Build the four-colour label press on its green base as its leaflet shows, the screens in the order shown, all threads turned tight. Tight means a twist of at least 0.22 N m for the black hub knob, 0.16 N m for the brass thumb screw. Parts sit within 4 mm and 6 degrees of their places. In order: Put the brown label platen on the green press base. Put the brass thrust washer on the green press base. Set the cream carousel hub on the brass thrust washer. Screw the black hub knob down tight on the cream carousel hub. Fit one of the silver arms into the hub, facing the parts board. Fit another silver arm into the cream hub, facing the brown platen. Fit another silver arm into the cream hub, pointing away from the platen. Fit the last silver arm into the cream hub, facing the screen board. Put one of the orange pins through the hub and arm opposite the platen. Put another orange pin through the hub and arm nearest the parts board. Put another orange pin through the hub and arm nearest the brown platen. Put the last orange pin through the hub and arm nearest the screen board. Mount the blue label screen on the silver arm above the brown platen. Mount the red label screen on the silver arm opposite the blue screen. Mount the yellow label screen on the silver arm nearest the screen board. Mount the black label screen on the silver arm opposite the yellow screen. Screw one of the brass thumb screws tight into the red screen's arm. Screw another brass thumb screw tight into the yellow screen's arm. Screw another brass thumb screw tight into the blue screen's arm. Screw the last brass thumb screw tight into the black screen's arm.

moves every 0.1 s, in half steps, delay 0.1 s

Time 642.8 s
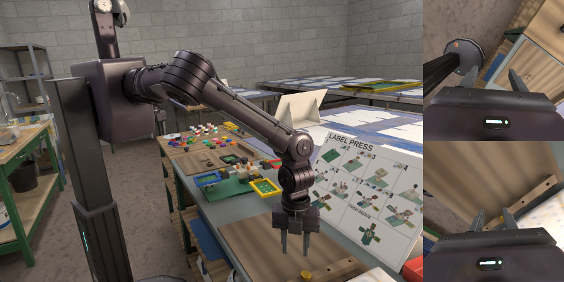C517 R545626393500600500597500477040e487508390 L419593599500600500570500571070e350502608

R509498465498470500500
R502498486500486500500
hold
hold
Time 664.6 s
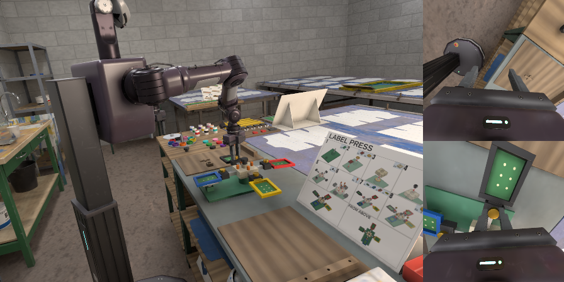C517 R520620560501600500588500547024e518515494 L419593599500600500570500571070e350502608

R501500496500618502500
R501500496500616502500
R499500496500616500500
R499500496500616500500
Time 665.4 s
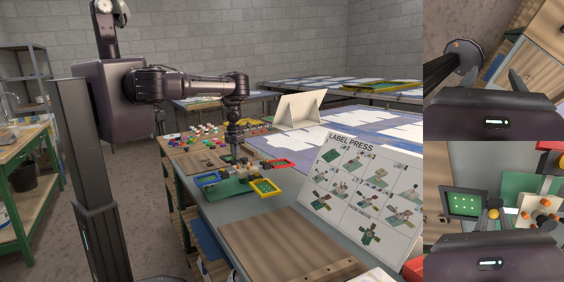C517 R520620560501600500537499407024e519526490 L419593599500600500570500571070e350502608

R501502496502616500500
R499500496502618500500e498506502
R501500496500618500500e495500505
R501500496500616500500e497496508
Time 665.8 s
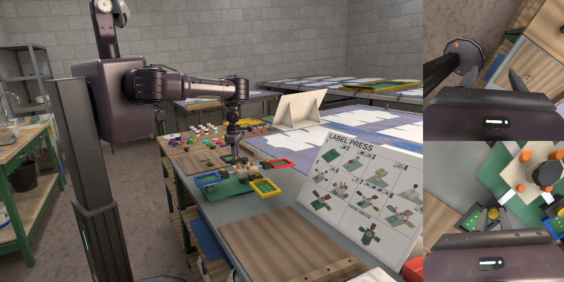C517 R520620560500600500450500413024e519528490 L419593599500600500570500571070e350501608

R501500496500616500500e497500506
R501498496500616500500e497502504
R501498494500616500500e497500506
R501498494500616500500e497500506
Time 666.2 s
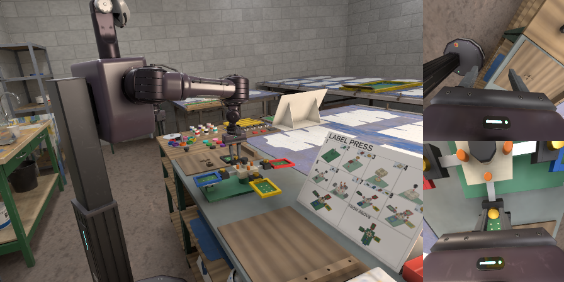C517 R520620560500600500401500485024e519528490 L419593600500600500570500571070e350502608

R501498496500618500500e497496508
R499500496500608500510
R499500496500566500508
R501498496500524500500
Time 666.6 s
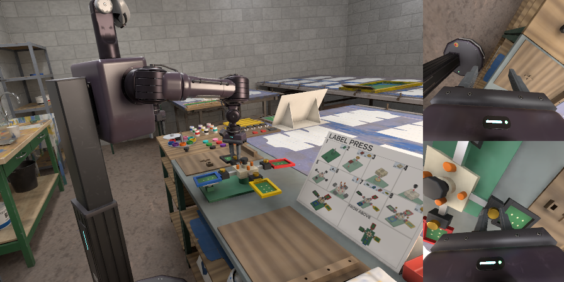C517 R520620560500600500428500570024e519529490 L419593599500600500570500571070e350502608

hold
hold
hold
R498498498
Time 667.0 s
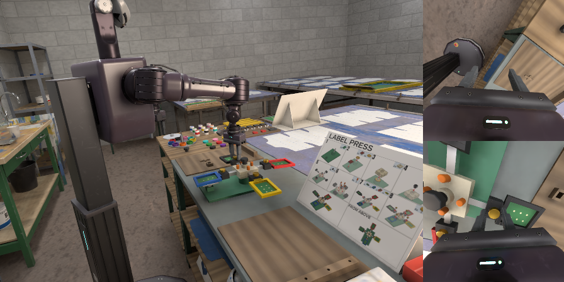C517 R520620560500600499432501573032e519529490 L419593599500600500570500571070e350502608

hold
hold
R498498498502450500500
R500498498502402500500e501474510
R501498496500388500500
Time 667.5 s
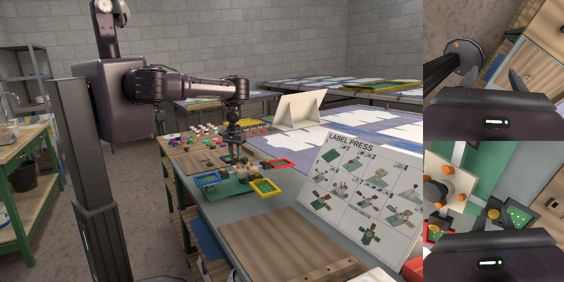C517 R520620560500600500415500553032e519529490 L419593599500600500570500571070e350502608

R498498498500386500500
R499500496500388500500
R501498496500388500500
R501498496500386500500e494470515
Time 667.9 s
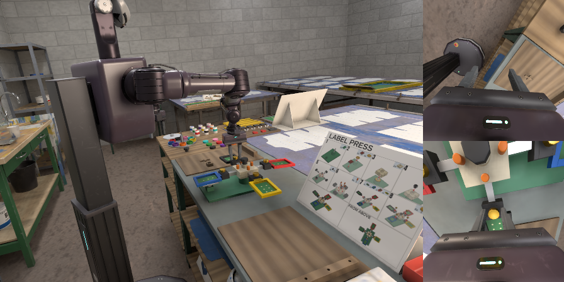C517 R520620560500600500409500459032e519522492 L419593599500600500570500571070e350502608

R500498498500386500500
R498498498500388500500
R498498498500386500500
R498498498502386500500e490472515
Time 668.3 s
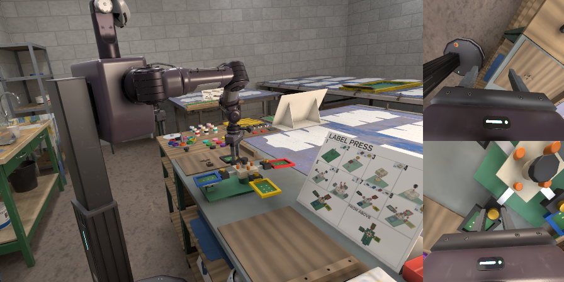C517 R520620560500600500462500407032e518516494 L419593599500600500570500571070e350501608

R501498496502386500500
R501498496500388500500e492482513
R499498496500388500500e495500507
R500500498500388500500e497504506
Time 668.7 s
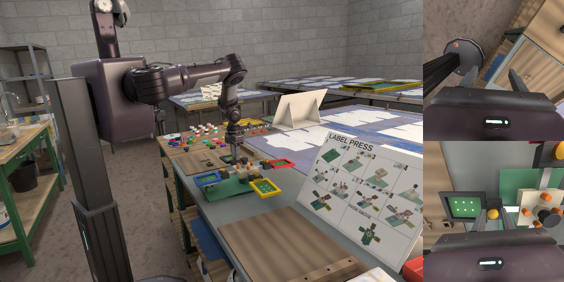C517 R520620560500600500547500412032e517510496 L419593599500600500570500571070e350501608

R501500496500386500500e497500506
R500498498502386500500e497500504
R499498496500388500500e500502502
R499500496500388500500e500506502
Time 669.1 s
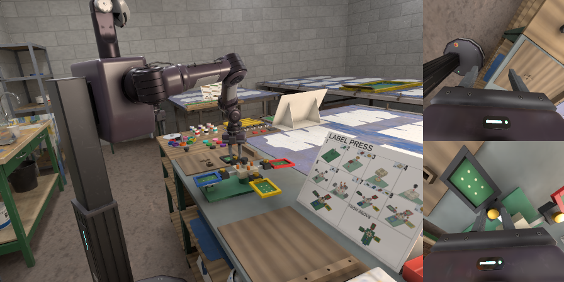C517 R520620560500600500598500479032e517510496 L419593599500600500570500571070e350501608

R500498498500386500500e495502507
R500498498500386500500e497500506
R500498498500386500500e500504502
R501500496500386500500e500506502
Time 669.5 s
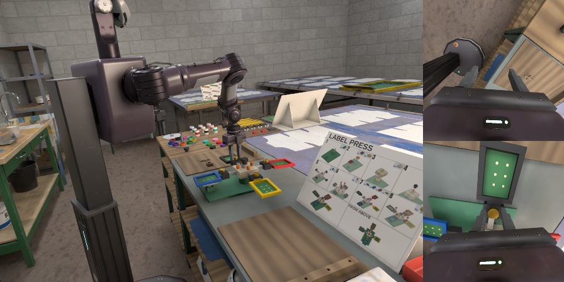C517 R520620560500600500579500561032e517510496 L419593599500600500570500571070e350501608

R499498496500396500481
R499498496500436500500
R500498498500478500500
R500498498
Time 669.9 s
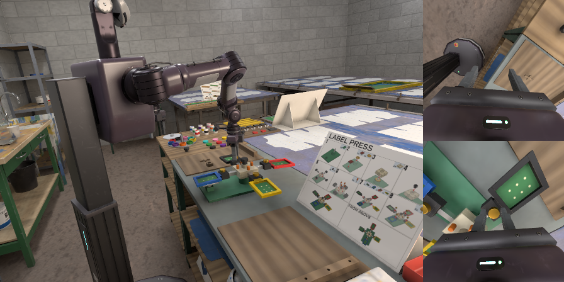C517 R520620560501600500529500596032e516509497 L419593599500600500570500571070e350501608

hold
hold
R499500496500508500500
R499500496500550500500
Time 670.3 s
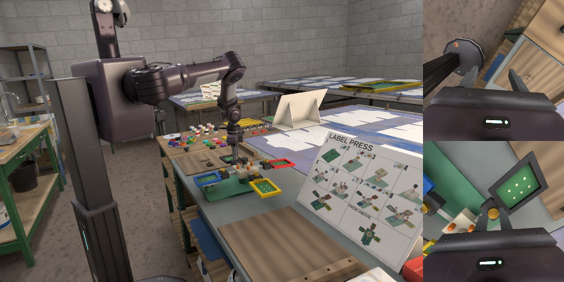C517 R520620560500600500530500595024e516508497 L419593599500600500570500571070e350501608

R499500496500594500500
R500500498502612502500
R500498498502616500500
R498498498500616500500
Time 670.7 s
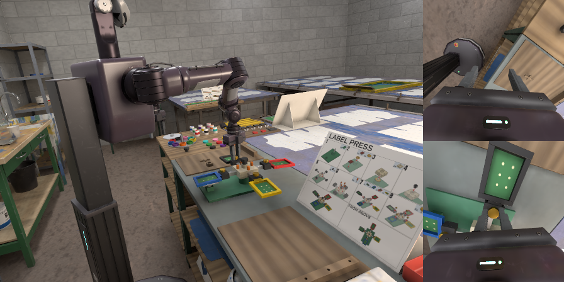C517 R520620560500600500584500554024e518513495 L419593599500600500570500571070e350501608

R498500498500616500500
R498500498502616500500
R500500498502618500500
R500500498502618502500
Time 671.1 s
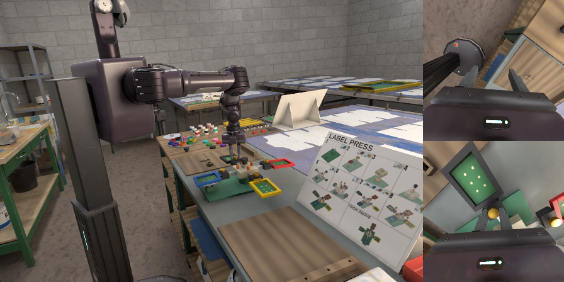C517 R520620560501600500595499468024e519520492 L419593599500600500570500571070e350501608

R498500498502616502500
R498500498500616500500
R499500496500616500500e496520499
R499500496502616500500e500504502
